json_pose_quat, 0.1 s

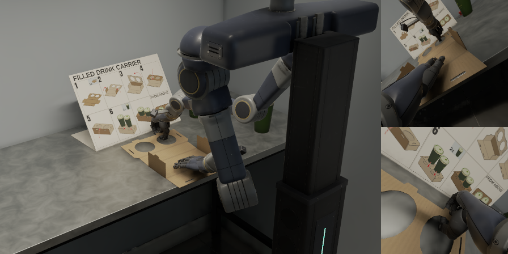R 668 -51 847, 6 0 -100, 100 -1 6, 5, tips 18 33 107, 18 62 108, 6 43 75, -10 39 65, -21 39 59. L 349 4 818, 23 -4 -97, -97 0 -23, 29, tips 56 -104 74, 27 -143 97, 5 -152 103, -18 -143 100, -40 -123 86. Base. Camera -811 948 1727, 71 -56 -42, -62 -79 -1
{"right": {"position": [0.668, -0.051, 0.847], "rotation": [0.021, 0.711, 0.703, 0.024], "gripper": 0.005, "thumb": [0.018, 0.033, 0.107], "index": [0.018, 0.062, 0.108], "middle": [0.006, 0.043, 0.075], "ring": [-0.010, 0.039, 0.065], "little": [-0.021, 0.039, 0.059]}, "left": {"position": [0.349, 0.004, 0.818], "rotation": [0.068, -0.700, 0.704, -0.095], "gripper": 0.029, "thumb": [0.056, -0.104, 0.074], "index": [0.027, -0.143, 0.097], "middle": [0.005, -0.152, 0.103], "ring": [-0.018, -0.143, 0.100], "little": [-0.040, -0.123, 0.086]}, "base": [0.000, 0.000, 0.000]}

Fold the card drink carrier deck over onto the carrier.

{"right": {"position": [0.668, -0.051, 0.845], "rotation": [0.020, 0.711, 0.703, 0.022], "gripper": 0.006, "thumb": [0.018, 0.032, 0.108], "middle": [0.006, 0.044, 0.078], "ring": [-0.010, 0.040, 0.066]}, "left": {"position": [0.349, 0.004, 0.817], "rotation": [0.065, -0.701, 0.705, -0.092], "gripper": 0.012, "thumb": [0.056, -0.104, 0.075], "index": [0.026, -0.143, 0.097], "middle": [0.005, -0.141, 0.115], "ring": [-0.018, -0.144, 0.098]}}
